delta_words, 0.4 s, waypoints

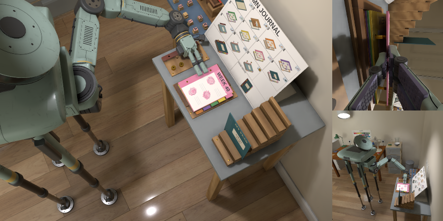R 98 1373 715, 45 17 -87, 8 -98 -15, 2. Base. Camera 2198, -3 93 37, 100 3 0

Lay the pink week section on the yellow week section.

R down 2 tipaway 1 close 2 B500500500
